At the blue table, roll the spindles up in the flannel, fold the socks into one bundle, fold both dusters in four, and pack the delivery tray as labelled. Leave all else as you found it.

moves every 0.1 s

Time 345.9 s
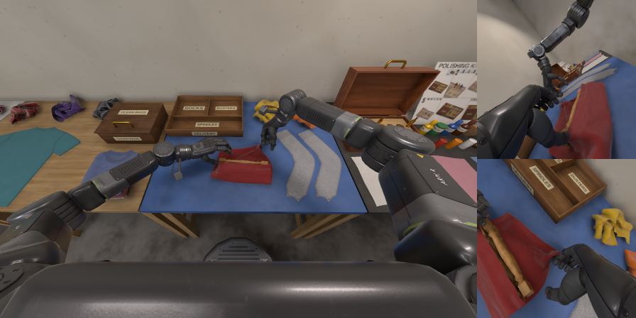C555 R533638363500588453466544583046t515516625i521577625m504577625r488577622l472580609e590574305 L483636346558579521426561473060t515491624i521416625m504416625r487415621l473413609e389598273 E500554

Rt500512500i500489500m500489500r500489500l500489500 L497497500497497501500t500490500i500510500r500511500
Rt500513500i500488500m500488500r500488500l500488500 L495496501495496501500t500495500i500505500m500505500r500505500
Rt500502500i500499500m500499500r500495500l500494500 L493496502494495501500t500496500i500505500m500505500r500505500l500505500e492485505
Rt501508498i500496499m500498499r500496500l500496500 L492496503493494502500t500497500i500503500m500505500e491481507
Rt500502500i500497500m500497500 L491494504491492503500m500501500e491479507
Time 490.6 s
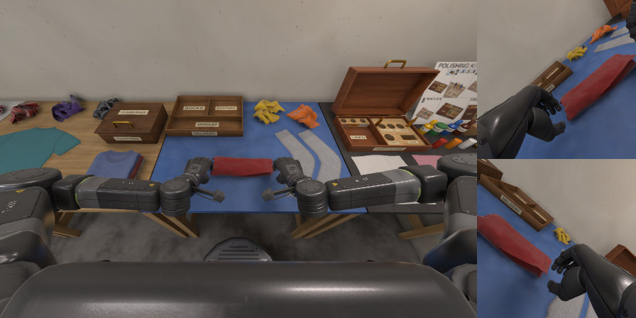C555 R537632324497595531490469595021t515529624i521565625m504565625r487565621l472567609e617572285 L471632324505595530486530406022t515471624i521435625m504435625r487434621l472433609e386583283 E500554

R500499499 B500497500
B501488500
B501476499
B502464499
B502455499
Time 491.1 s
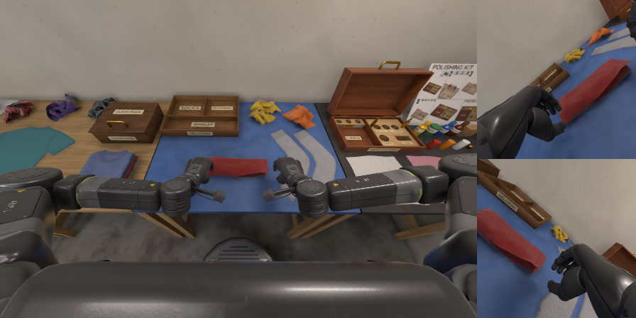C555 R538632324497595531490469595021t515529624i521565625m504565625r487565621l472567609e620572284 L472633324505595530486531406022t515471624i521435625m504435625r487434621l472433609e389584283 E500554

B503448499
B503444498
B503442498
B502444499
B502449499
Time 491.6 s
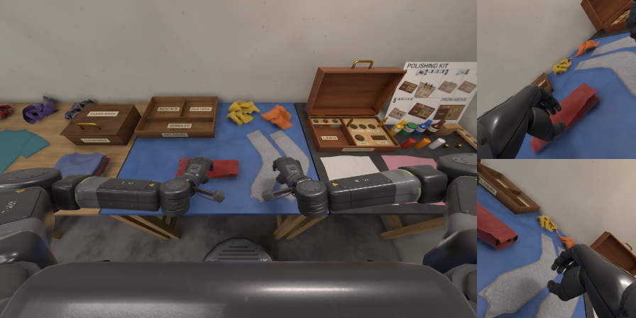C555 R537632324497595531490469595021t515529624i521565625m504565625r487565621l472567609e620572285 L471632324505595530486531406022t515471624i521435625m504435625r487434621l472433609e389583283 E500554

L500499499 B502458499
B502466499
B502477500
B501490500
hold
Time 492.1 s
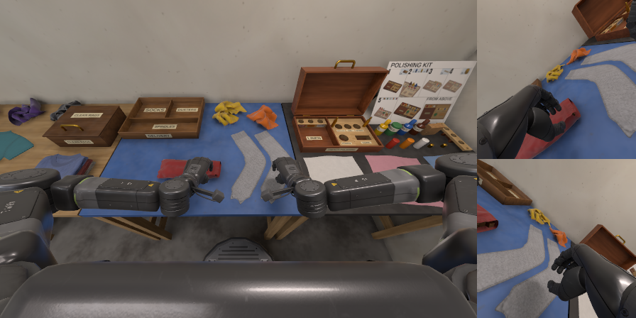C555 R535633324496595531490469595021t515529624i521565625m504565625r487565621l472567609e614572285 L470632324504595530486530406022t515471624i521435625m504435625r487434621l472433609e384583282 E500554

hold
hold
hold
hold
hold
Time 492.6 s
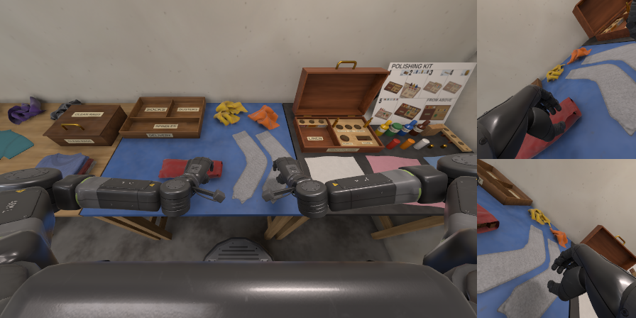C555 R537632324497595531490469595021t515529624i521565625m504565625r487565621l472567609e617572285 L471632324505595530486531406022t515471624i521435625m504435625r487434621l472433609e386583283 E500554

hold
hold
R499499511498498499500t500498500i500503500m500502500r500503500l500503500 L503499499499501500500t500502500i500498500m500498500r500498500l500497500
R499499523496496499500t500492500i500508500m500508500r500509500l500508500 L508500498498502500500t500508500i500492500m500492500r500492500l500492500
R499499529495495500500t500489500i500511500m500511500r500510500l500511500 L512500498497502501500t500511500i500489500m500489500r500489500l500489500
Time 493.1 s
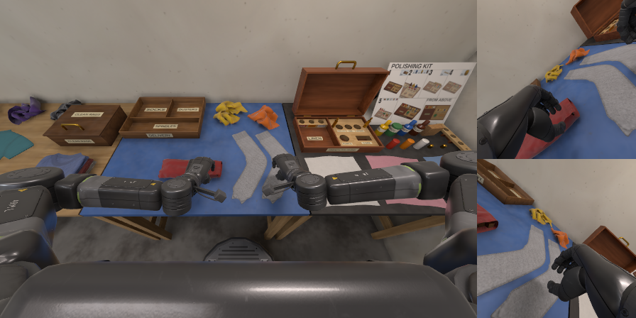C555 R537633328497596528487472595026t515526624i521567625m504568625r487568621l472570609e617570286 L473632323505596529484529406026t515474624i521433625m504432625r487432621l472430609e388584284 E500554

R499498531495495500500r500509500e498485507 L515500498497503501500
R499498531495495499500e496485509 L518501497497503500500
R499498531496495499500e494486510 L520501496497503500500
R499500532496495499500 L523502496496503501500
R498501533496494499500 L528502496495505502500
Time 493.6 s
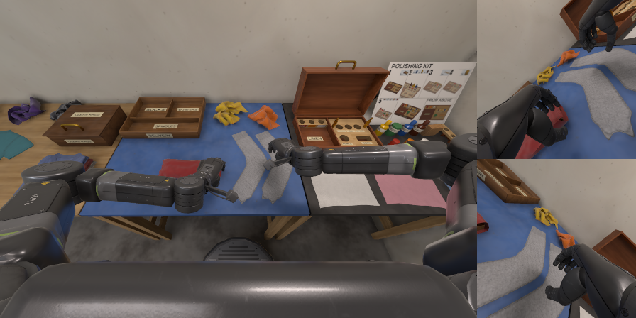C555 R536632343496598520479479596044t515518624i521576625m504576625r487577621l472578609e615563290 L481633322505597523480524405044t515482624i521424625m504424625r487423621l472421609e396586290 E500554

R498502536496494499500 L535502495495506502500e531506520
R498503538496494499500 L539503495495506501500e536505521
R498504537496495499500 L542504494495506501500e539506519
R498504536496495498500 L543504494495506501500e540507516
R498504533496494498500 L540504494495506501500e538506513
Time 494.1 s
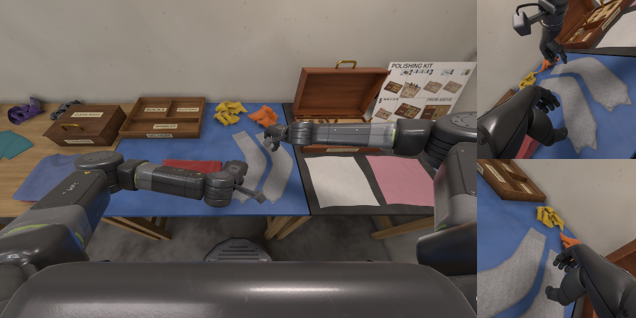C555 R535635365497599510467489594044t515517624i521576625m504576625r487577621l472579609e606558298 L504636319504599512468513406044t515482624i521424625m504424625r487423621l472421609e415590300 E500554

R498505530496494499500 L536505495496506501500e534505510
R498505528497495499500 L533505495497505501500e532504507
R498505526498496499500 L530505496497504501500e529504505
R497506525498497499500 L529507496497503501500e528504503
R497507524498497499500 L528508496497503501500e527504502
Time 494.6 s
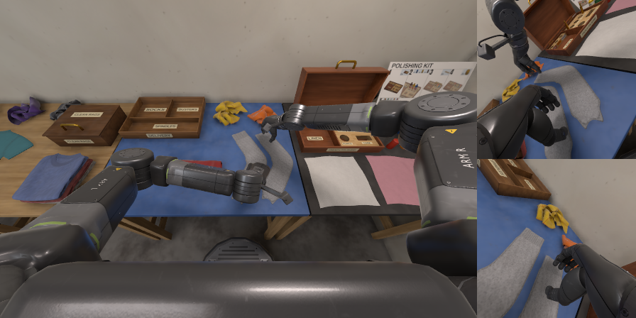C555 R534639380498600504459496591044t515517624i521576625m504576625r487577621l472579609e593554307 L522640317502600505460505409044t515482624i521424625m504424625r487423621l472421609e432592304 E500554

R498507523499497499500 L525507496498504501500e524503501
R499508519499497499500 L522508496498504501500e520503501
R498508515498497498500 L517508497498503501500
R498508511498496499500 L513508498498503501500
R498509506 L508509498
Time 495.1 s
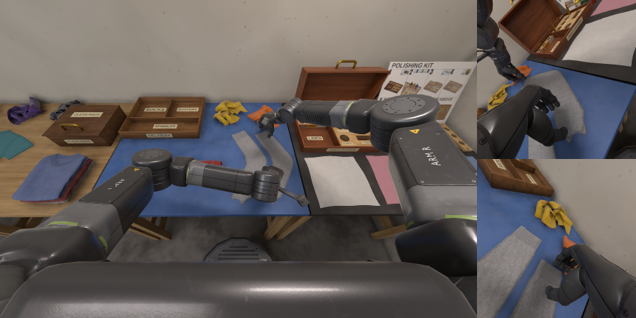C555 R533644390500600500453500588044t515517624i521576625m504576625r487577621l472579609e584560310 L533644315500600501454500411044t515482624i521424625m504424625r487423621l472421609e442594304 E500554

R499510503 L504509498
R499510502 L502509499
R500509502 L502509499
R499511500 L501509499
R499510500 L501509499
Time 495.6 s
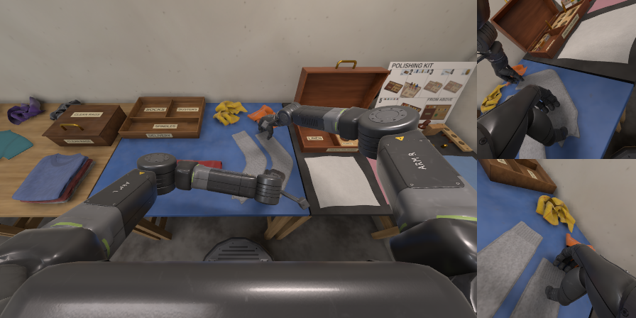C555 R533650391500600500453500588044t515517624i521576625m504576625r487577621l472579609e581566310 L535650315500600500454500411044t515482624i521424625m504424625r487423621l472421609e444596302 E500554

R499506499 L500506499
hold
hold
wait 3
L498499499
R499498499
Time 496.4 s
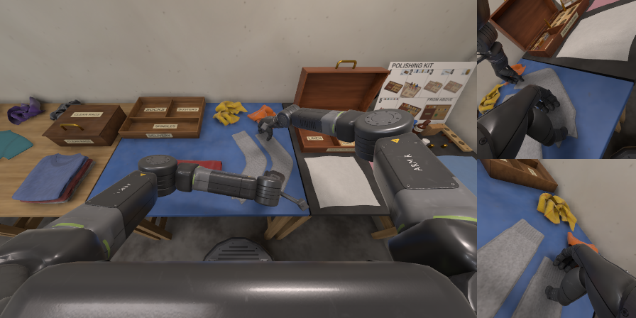C555 R533651391500600500453500588044t515517624i521576625m504576625r487577621l472579609e580567310 L535652315500600500454500411044t515482624i521424625m504424625r487423621l472421609e444597301 E500554

Re497496502
hold
hold
R499499498
hold
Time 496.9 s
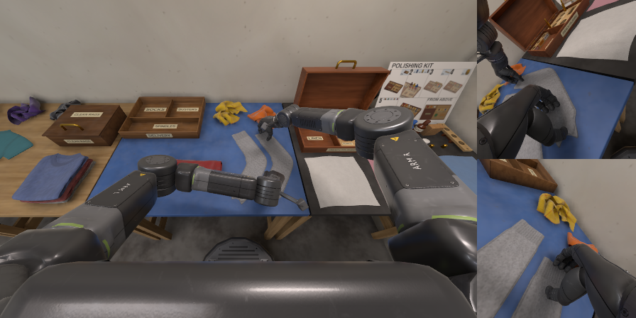C555 R533651391500600500453500588044t515517624i521576625m504576625r487577621l472579609e580566311 L535652315500600500454500411044t515482624i521424625m504424625r487423621l472421609e444597301 E500554

R499500499
R499502499 L499501499
R499503499 L499503499
R499503499 L499504499
R499503498 L499504499
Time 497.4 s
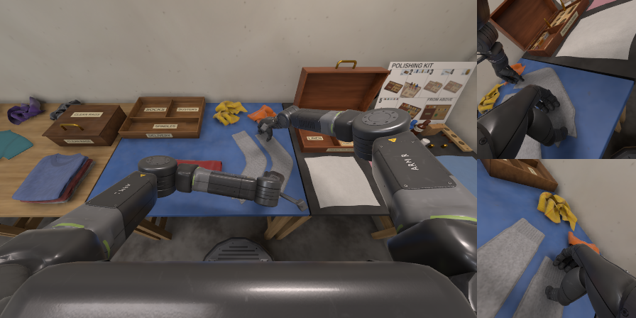C555 R533653392500600500453500588044t515517624i521576625m504576625r487577621l472579609e579567311 L535653315500600501454501411044t515483624i521424625m504424625r487423621l472421609e444598301 E500554

R499504498
Rt500500501 L499503499499500500500
Rm500500501 Lm500500501
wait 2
Rt501501500i499501501 Li500499501
R500504497t500506500i500496500m500495500r500495500l500494500 Lt500495500i500504500m500505500r500505500l500504500
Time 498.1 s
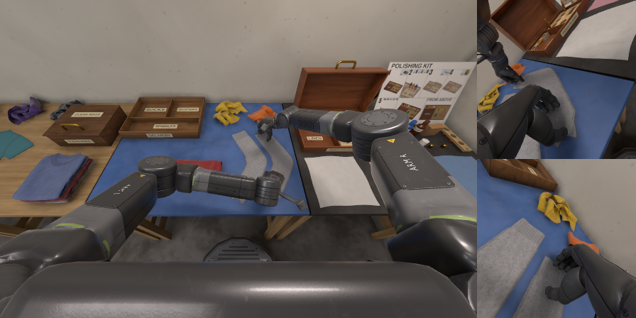C555 R533653392500600500453500588044t515517625i521576625m504576625r487577621l472579609e579568311 L535653316501600501454501411044t515483624i521424625m504424625r487423621l472421609e444598302 E500554

R500503496 L499503500
R501503496i500494500m500495500r500495500l500494500 L500503501i500505500r500505500l500504500
R501503496t501506500i500495500m500495500r500495500l500495500 L500503501t500496500i500505500m500505500r500505500l500505500
R502503495t501506499i500495500m500495500r500495500l500495500 L500502501t500496500i500504500r500505500
R502503495t501506500i500495500m500495500r500495500l500495500 L500502501t500496500i500505500m500504500r500505500l501505500
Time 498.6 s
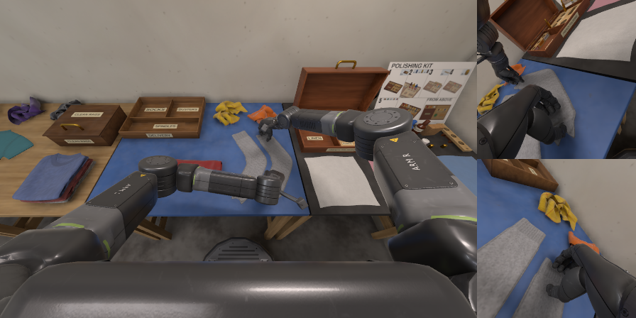C555 R534653391500600500453500588031t515522625i521569625m504568625r487569621l472570609e580567311 L536653316501600501454501411032t515478624i521430625m504431625r487431621l472428609e445598302 E500554

R502503495t500506500i500495500m500495500r500495500l500495500 L500503502t500496500i500505500m500504500r500505500l501505500
R501503495t500505500i500495500m500495500r500495500l500495500 L500502502t500496500m500504500r500505500l500505500
R501503495t500506500i500495500m500495500r500495500l500495500 L500502501t500496500i500504500m500504500r500505500l500505500
R501503495t500506500i500495500m500495500r500495500l501495500 L500503501t500495500i500504500m500504500r500505500l500505500
R501503495t500506500i500495500m500495500r500495500l501495500 L500502502t500495500i500504500m500504500r500505500l500506500
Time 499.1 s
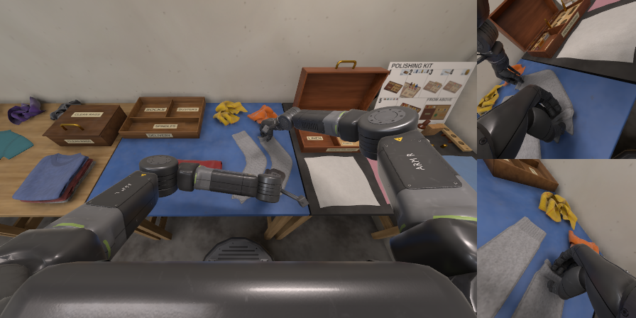C555 R534653389500600500453499588017t515529625i521562626m504561625r487562621l472562609e582565311 L537653318501600500454501411022t515473624i521436625m504437625r487438622l472436609e445597302 E500554

R501503495t500506500i500495500m500495500r500495500l500495500 L500502502t500495500i500504500m500504500r500505500l500506500
R502503495t500507499i500494500m500495500r500495500l500495500 L501502502t500495500i500504500m500504500r500505500l500506500
R502503495t501507499i500494500m500495500r500495500l500495500 L500503502t500495500i500504501m500504501r500505500l500506500
Rt500507500i500494500m500495500r500495500l500495500 L500502501t500494500i500504501m500504501r500505500l500506500
Rt500505500i500494500m500495500r500495500l500495500 Lt500494500i500504500m500504500r500505500l500506500
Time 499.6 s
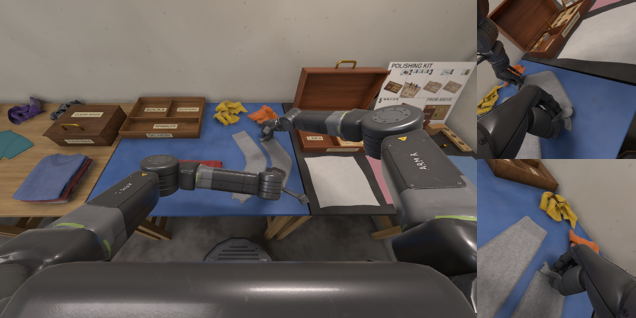C555 R535653388499600501453499588002t515537625i521554626m504554625r487554622l472554609e583565310 L537652319501600500454501411008t515466625i521443626m504444625r487446622l472445610e446597302 E500554

Rt500506500i500494499m500495500r500495500l500495500 Lt500494500i500506500m500505500r500505500l501506500
Rt500503499i500493498m500494499r500495500 Lt500494500i500506500m500505500r500505500
Rt501509497i500495498m500498498 Lt501493499i500506499m500505500r500504500
R501504497t501518494i499491496m500496497 Lt501492499i500507498m500506500
Rt502525491i498488495m501494497 Lt501492498i500505498m500502499
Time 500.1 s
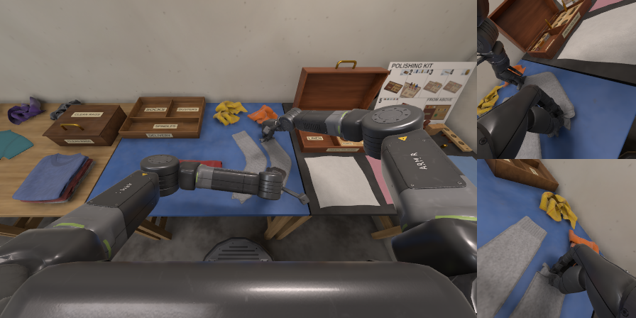C555 R535652388499600500453499588000t515537625i522552626m504551625r487548622l472549609e583564310 L537652320501600501454501411000t515463626i521447626m504449626r487453622l473451610e446597302 E500554

Rt502526490i498487495 Lt501485495i500509497m501503498
Lt502477491i499513495m501505496
Rm500494497 Lt503475490i498515494m501507497
hold
hold
hold
